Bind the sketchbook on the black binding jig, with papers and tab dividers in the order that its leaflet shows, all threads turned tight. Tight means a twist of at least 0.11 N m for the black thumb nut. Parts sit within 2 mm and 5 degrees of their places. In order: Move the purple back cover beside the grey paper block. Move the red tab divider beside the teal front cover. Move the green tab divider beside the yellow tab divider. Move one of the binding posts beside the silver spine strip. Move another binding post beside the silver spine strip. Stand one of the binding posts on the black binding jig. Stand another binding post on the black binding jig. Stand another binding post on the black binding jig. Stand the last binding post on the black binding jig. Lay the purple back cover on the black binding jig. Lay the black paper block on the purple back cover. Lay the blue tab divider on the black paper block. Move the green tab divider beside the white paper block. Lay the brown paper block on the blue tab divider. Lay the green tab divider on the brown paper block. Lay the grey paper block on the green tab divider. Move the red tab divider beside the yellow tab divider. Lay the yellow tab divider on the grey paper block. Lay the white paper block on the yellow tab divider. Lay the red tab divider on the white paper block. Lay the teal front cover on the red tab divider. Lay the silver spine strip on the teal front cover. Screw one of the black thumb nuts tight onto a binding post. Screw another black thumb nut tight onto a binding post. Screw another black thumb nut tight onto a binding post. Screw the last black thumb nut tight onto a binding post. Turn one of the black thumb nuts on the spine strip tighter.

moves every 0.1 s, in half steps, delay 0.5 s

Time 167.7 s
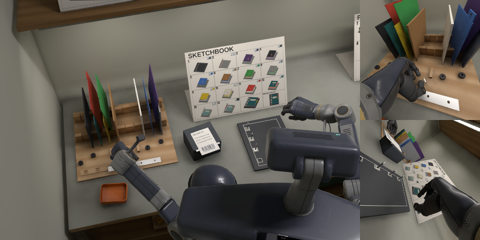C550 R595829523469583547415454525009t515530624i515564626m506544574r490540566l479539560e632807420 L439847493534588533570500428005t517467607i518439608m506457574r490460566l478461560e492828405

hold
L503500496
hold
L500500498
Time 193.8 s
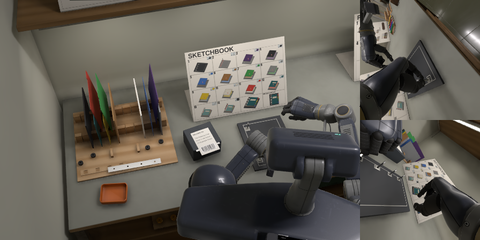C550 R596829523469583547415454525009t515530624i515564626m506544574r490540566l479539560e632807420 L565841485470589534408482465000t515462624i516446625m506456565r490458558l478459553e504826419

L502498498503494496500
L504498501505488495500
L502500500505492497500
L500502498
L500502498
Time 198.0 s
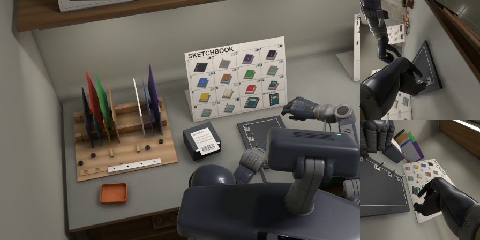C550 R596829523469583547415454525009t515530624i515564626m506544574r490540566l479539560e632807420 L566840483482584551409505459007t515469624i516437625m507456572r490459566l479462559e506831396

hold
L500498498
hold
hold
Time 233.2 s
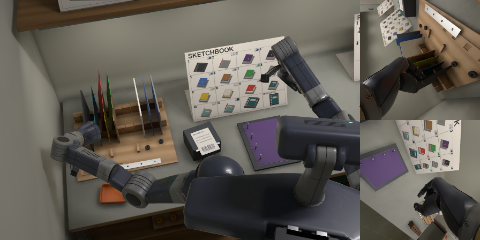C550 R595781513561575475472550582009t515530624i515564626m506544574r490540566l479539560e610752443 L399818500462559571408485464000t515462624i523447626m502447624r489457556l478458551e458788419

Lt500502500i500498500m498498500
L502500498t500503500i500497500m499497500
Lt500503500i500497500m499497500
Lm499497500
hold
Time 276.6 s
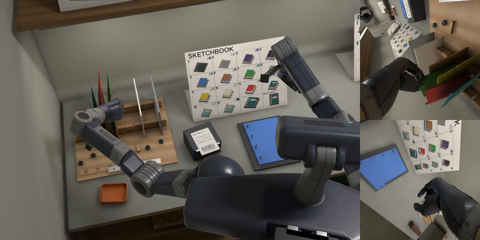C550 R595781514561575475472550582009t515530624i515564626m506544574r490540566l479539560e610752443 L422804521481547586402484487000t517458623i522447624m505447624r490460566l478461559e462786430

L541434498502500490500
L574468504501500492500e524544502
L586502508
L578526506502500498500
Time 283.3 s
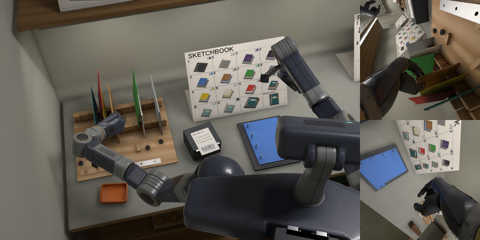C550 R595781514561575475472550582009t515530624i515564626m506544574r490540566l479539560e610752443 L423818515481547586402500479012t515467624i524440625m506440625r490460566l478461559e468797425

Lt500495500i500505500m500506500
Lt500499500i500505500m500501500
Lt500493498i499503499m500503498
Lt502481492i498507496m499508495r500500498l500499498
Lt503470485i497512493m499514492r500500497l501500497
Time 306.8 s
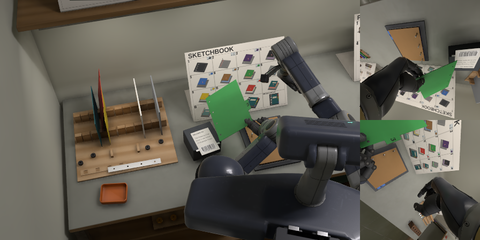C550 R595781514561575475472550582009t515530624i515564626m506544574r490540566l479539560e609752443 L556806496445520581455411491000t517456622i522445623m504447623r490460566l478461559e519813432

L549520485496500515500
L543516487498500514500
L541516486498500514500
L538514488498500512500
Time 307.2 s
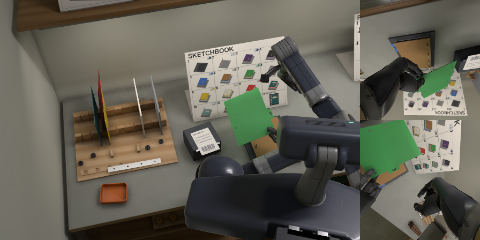C550 R595781514561575475472550582009t515530624i515564626m506544574r490540566l479539560e609752443 L576814492441509580476403493000t517456622i522445623m504447623r490460566l478461559e535806437

L534514489498500510500
L528510490498500510500
L515504494
hold
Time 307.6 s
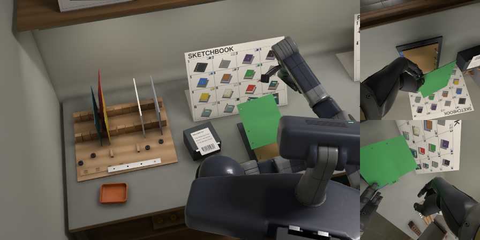C550 R595781513561575475472550582009t515530624i515564626m506544574r490540566l479539560e609752443 L587819489439503579488401495000t517456622i522445623m504447623r490460566l478461559e546801437

hold
hold
hold
hold
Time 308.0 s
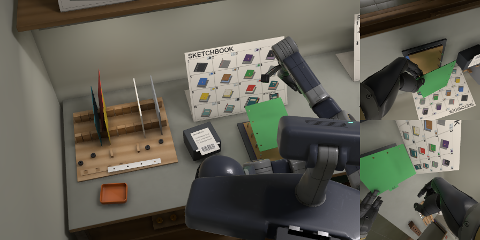C550 R595781513561575475472550582009t515530624i515564626m506544574r490540566l479539560e609752443 L594821487439499579497400496000t517456622i522445623m504447623r490460566l478461559e554797436

hold
hold
L498500498
hold
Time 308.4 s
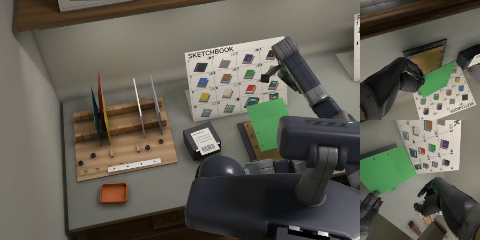C550 R595781513561575475472550582009t515530624i515564626m506544574r490540566l479539560e609752443 L594822487439500579496400497000t517456622i522445623m504447623r490460566l478461559e554797436

L498500500
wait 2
L498506498498500500500
L498514498496498497500
L498522500494498497500
L498526500495498495500
L500526500493498495500
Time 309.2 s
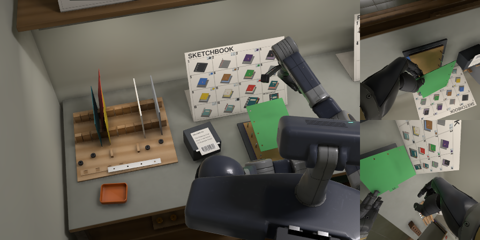C550 R595781513561575475472550582009t515530624i515564626m506544574r490540566l479539560e609752443 L594822487439500579496400497000t517456622i522445623m504447623r490460566l478461559e553798436

L500526500493498495500
L500522500495498495500
L498518500496500497500
L498508500496500497500
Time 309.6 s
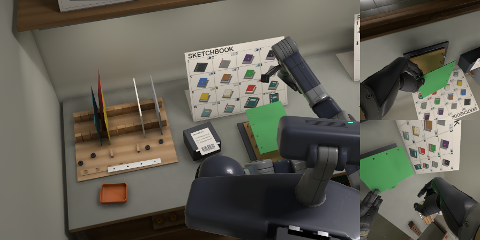C550 R595781513561575475472550582009t515530624i515564626m506544574r490540566l479539560e609752443 L594827488438504578494400500000t517456622i522445623m504447623r490460566l478461559e553798435

L498502498
L500498498500500500500
hold
hold
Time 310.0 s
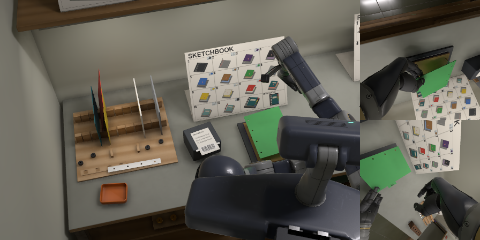C550 R595781513561575475472550582009t515530624i515564626m506544574r490540566l479539560e609752443 L594832488437509577491401505000t517456622i522445623m504447623r490460566l478461559e553798435

hold
hold
L498500498
L498502498
L498504498502500500500
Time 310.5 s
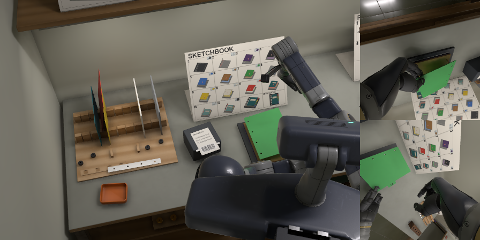C550 R595781513561575475472550582009t515530624i515564626m506544574r490540566l479539560e609752443 L594833488437510577491401506000t517456622i522445623m504447623r490460566l478461559e553798435

L500506498
L500508498
L500508498
L498508498
L498508500
L498504500
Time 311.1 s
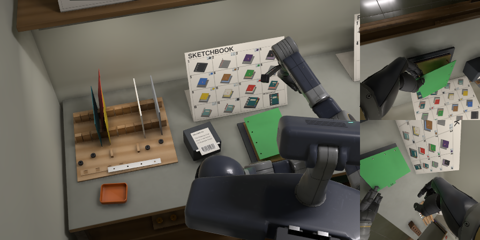C550 R595781513561575475472550582009t515530624i515564626m506544574r490540566l479539560e609752443 L594833488437510577491401505000t517456622i522445623m504447623r490460566l478461559e553799434

hold
hold
hold
hold
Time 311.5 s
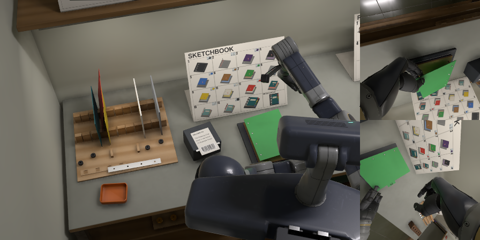C550 R595781513561575475472550582009t515530624i515564626m506544574r490540566l479539560e609752443 L594836488437510577491401505000t517456622i522445623m504447623r490460566l478461559e554799434

L498500498501500494500
L496502497502500488500
L494504497502500486500
L494504497502500488500
L496500497501500492500
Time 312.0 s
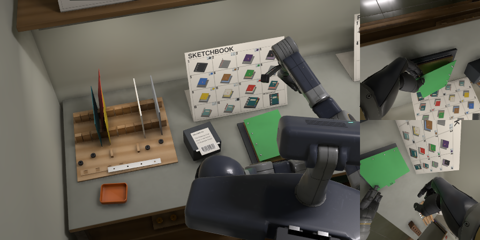C550 R595781513561575475472550582009t515530624i515564626m506544574r490540566l479539560e609752443 L594836488437510577491401505000t517456622i522445623m504447623r490460566l478461559e554799434

hold
hold
hold
Lt502479490i499510496m500501501
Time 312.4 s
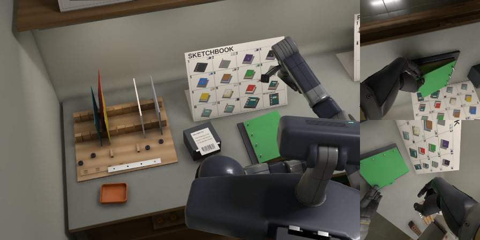C550 R595781513561575475472550582009t515530624i515564626m506544574r490540566l479539560e609752443 L593837488438515577481402504000t517456622i522445623m504447623r490460566l478461559e550802434

Lt501493497i500504499m500501500
Lt500501500i500499500m500500499
L500498500t500502500i500498500m500499499
L504498511502504500500t500502500m500498500
L513500522500510500500m500499500
L529500523500516500500
L544494515500520500500
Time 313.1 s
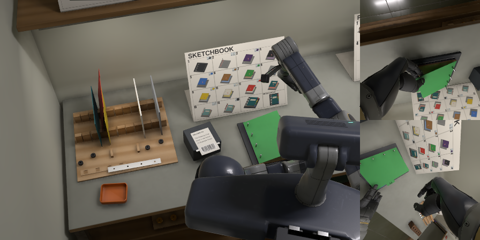C550 R595781513561575475472550582009t515530624i515564626m506544574r490540566l479539560e609752443 L593837488438516577480402504000t517458623i522444624m504446624r490460566l478461559e549802434

L542470503500518500500
L523446494500512498500
L495430495501506494500t499504501i501499501m501498501
L464428498502502490500t498505501m501497501
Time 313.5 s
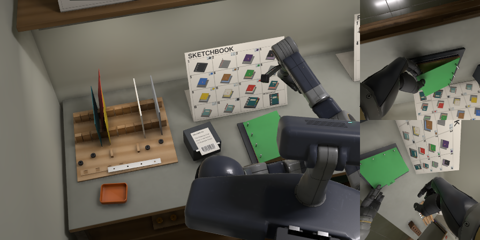C550 R595781513561575475472550582009t515530624i515564626m506544574r490540566l479539560e609752443 L597837492444515581481402505001t517460623i522443624m504444623r490460566l478461559e550800435

L432444509503498482500t498506501i501499501m501496501
L406462519504498476500t499504501i501499500m501497501
L395472524504498474500
L395476524506496475500
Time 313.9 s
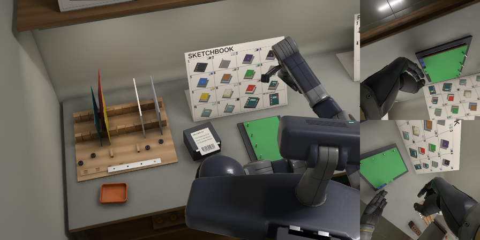C550 R595781513561575475472550582009t515530624i515564626m506544574r490540566l479539560e609752443 L603827492452516586479402507002t517460623i522442624m504444624r490460566l478461559e551799437

L397476524506496475500
L397476522504498474500i500499500
L397476522504498474500
L397476522504496474500
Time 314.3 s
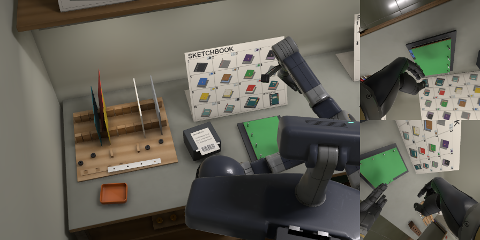C550 R595781514561575475472550582009t515530624i515564626m506544574r490540566l479539560e609752443 L584818496455523587463407505011t515466624i523441625m506440625r490460566l478461559e533807436

L397478522504496472500
L396478520507498471500
L396478518507498471500
L396480516505498470500
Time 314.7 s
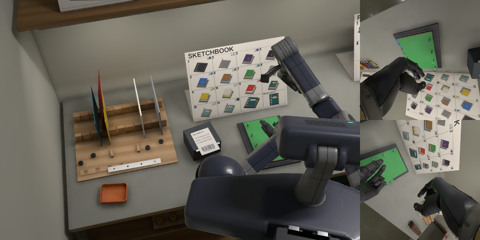C550 R595781513561575475472550582009t515530624i515564626m506544574r490540566l479539560e609752443 L562813502459529587445417502011t515466624i523440625m506440625r490460566l478461559e517815427

L395480514505498468500
L395482512505496466500
L395482512505496466500
L393484511506498464500
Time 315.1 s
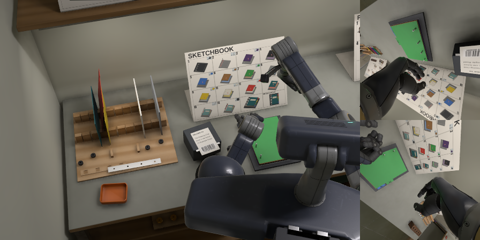C550 R595781513561575475472550582009t515530624i515564626m506544574r490540566l479539560e609752443 L539809507465534587428431498012t515466624i523440625m506440625r490460566l478461559e509820415

L393482509506498464500
L395482510506498464500
L395482510505498466500
L395482508505498466500
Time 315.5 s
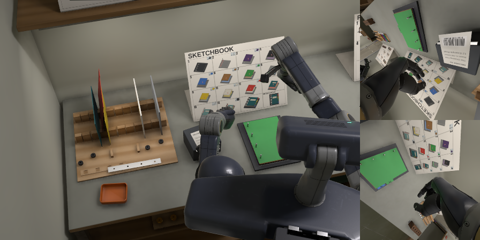C550 R595781513561575475472550582009t515530624i515564626m506544574r490540566l479539560e609752443 L515805510472539588413452494012t515466624i523440625m506440625r490460566l478461559e506820411

L395482508506498464500
L399486512505498466500e449474526
L423502524504498476500
L450518535502498486500
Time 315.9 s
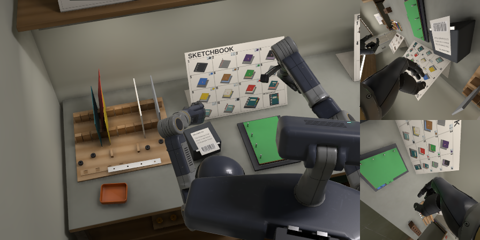C550 R595781514561575475472550582009t515530624i515564626m506544574r490540566l479539560e609752443 L492802513482542589403477491012t515466624i523440625m506440625r490460566l478461559e500818414

L475524532501498494500
L492520525
L500510512
hold
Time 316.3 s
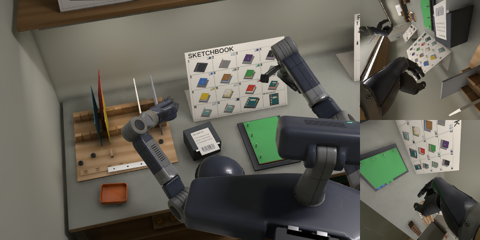C550 R595781513561575475472550582009t515530624i515564626m506544574r490540566l479539560e609752443 L471800517491542590401501490012t515466624i523440625m506440625r490460566l478461559e490813420

L503500496500500500500
hold
L502498498
hold
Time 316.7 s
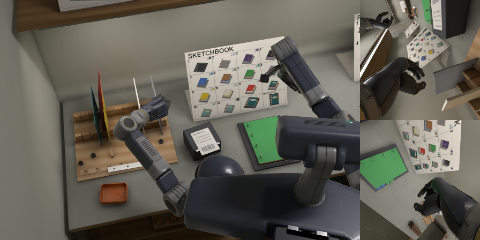C550 R595781514561575475472550582009t515530624i515564626m506544574r490540566l479539560e610752443 L467804523492542590401504489012t515466624i523440625m506440625r490460566l478461559e488811423

hold
hold
hold
hold
L503496496
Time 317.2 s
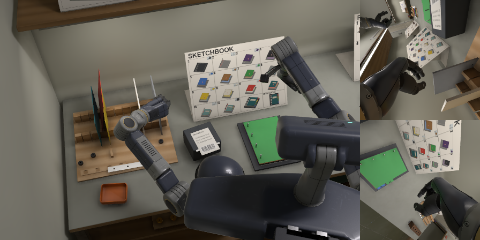C550 R595781514561575475472550582009t515530624i515564626m506544574r490540566l479539560e609752443 L467804523492542590401504489012t515466624i523440625m506440625r490460566l478461559e488811423

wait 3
L500508498
L500520498
L500528498
L500534498
L500538498
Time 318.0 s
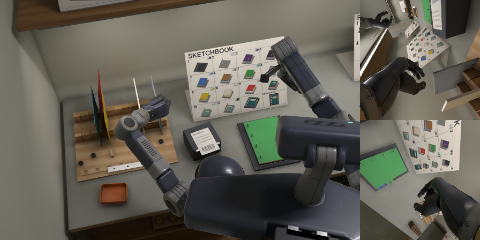C550 R595781514561575475472550582009t515530624i515564626m506544574r490540566l479539560e609752443 L467804523492542590401504489012t515466624i523440625m506440625r490460566l478461559e488811423

L502536498
L503530496
L501522496
L500510498
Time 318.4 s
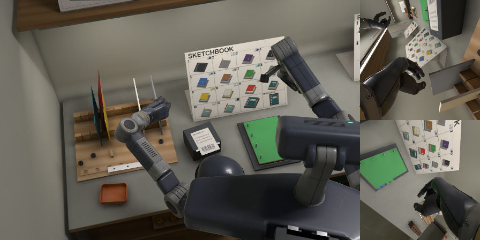C550 R595781514561575475472550582009t515530624i515564626m506544574r490540566l479539560e609752443 L467809523492542590401504489012t515466624i523440625m506440625r490460566l478461559e489812422

hold
hold
L503498496
Lt500496500i500502500m500504500
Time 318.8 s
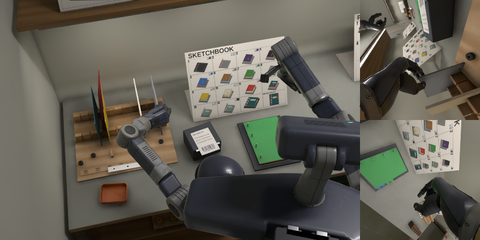C550 R595781514561575475472550582009t515530624i515564626m506544574r490540566l479539560e609752443 L467817523492542590401504489012t515466624i523440625m506440625r490460566l478461559e491814420

Li500503500
Lt500496500i500503501m500505500
Lt499496500i500503501m500505500
Lt499496500i500504500m500502500
Lt500501500i500506500m500499500
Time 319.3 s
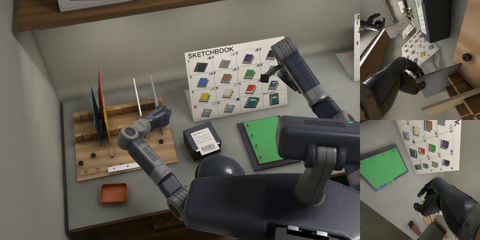C550 R595781514561575475472550582009t515530624i515564626m506544574r490540566l479539560e609752443 L467818523492542590401504489010t515466624i523440625m506441625r490460566l478461559e491814420

Lt500498499i500502499m500502499
Lt501486495i499506497m500508496r500500499l501500499
Lt503473489i497511495m499513494r500500497l501500497
Lt504467484i497515493m499515492
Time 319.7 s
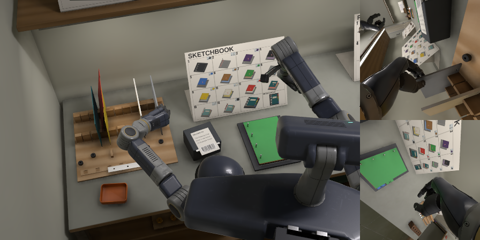C550 R595781514561575475472550582009t515530624i515564626m506544574r490540566l479539560e609752443 L467818523492542590401504489003t515462625i524444626m506445626r490460566l478461559e491814420

Lr500500497
Li496515493m500516491r500500497l501499497
hold
Lr500500497
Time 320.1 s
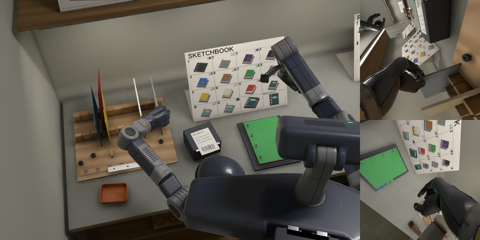C550 R595781514561575475472550582009t515530624i515564626m506544574r490540566l479539560e609752443 L467818523492542590401504489000t515461624i524446625m506446625r490460565l479461558e491814420

Lm498515492r500500497l500500498
hold
hold
L502482498m503516491r500499498l500499498
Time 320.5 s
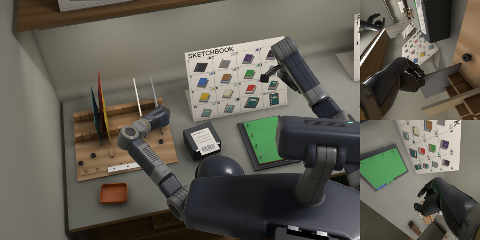C550 R595781514561575475472550582009t515530624i515564626m506544574r490540566l479539560e609752443 L467818523492542590401504489000t516460624i523446625m507446625r490460561l479460555e491814420

L502464498
L503442496
L501424494t503470485r499499499l500499499
L502408488
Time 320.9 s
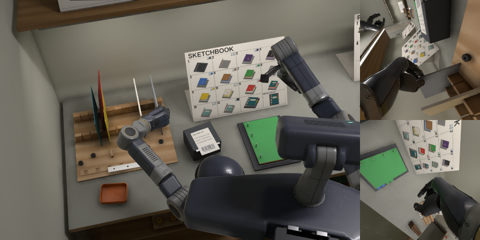C550 R595781514561575475472550582009t515530624i515564626m506544574r490540566l479539560e609752443 L467818523492542590401504489000t514460624i522446625m501446625r490460558l479460553e491814420

L505400483
L505396479r500498499
L506396477
L512398474502500502500
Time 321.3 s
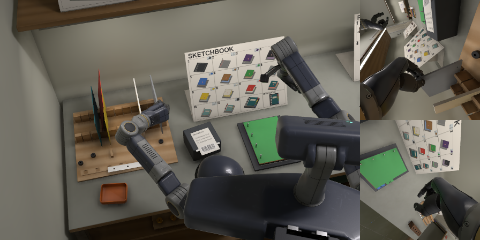C550 R595781514561575475472550582009t515530624i515564626m506544574r490540566l479539560e610752443 L467807523492543590401504489000t515460624i522446625m505446626r490459557l478459551e489812422

L525410472501500504500
L557454471502498512500
L588502471501496522500
L601528474500496524500
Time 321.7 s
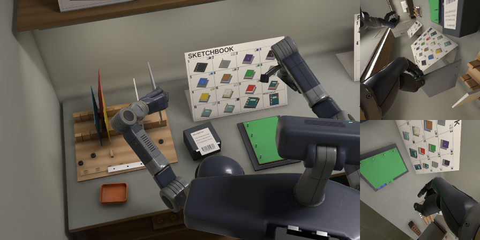C550 R595781514561575475472550582009t515530624i515564626m506544574r490540566l479539560e610752443 L468785519492543590401504489000t515460624i522446625m505446626r490457556l478458551e484807427

L601536474502498525500t501470485
L599538475502498527500
L599536475500496526500
L599536473502496529500
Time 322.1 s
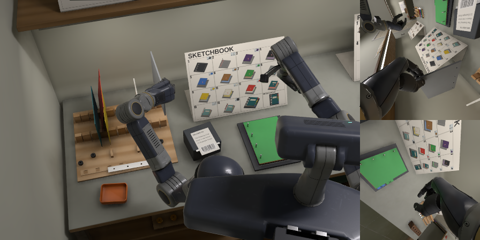C550 R595781514561575475472550582009t515530624i515564626m506544574r490540566l479539560e609752443 L479775513486541590401495487000t515460624i522446625m505446626r490457556l478458551e486808427

L599536473501496531500
L597536473501494533500
L593536474501494535500
L589534476500494536500
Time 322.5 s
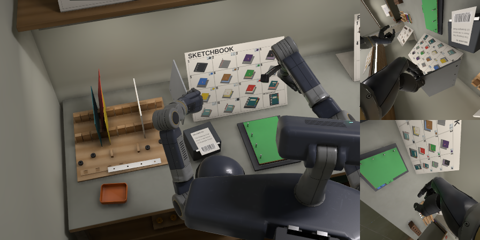C550 R595781514561575475472550582009t515530624i515564626m506544574r490540566l479539560e609752443 L500783508476538589404475484000t515460624i522446625m505446626r490457556l478458551e497816419

L587532477500494536500
L585534477500494536500
L585534477500494536500e509496520
L587532477500494536500t500471485m500516490
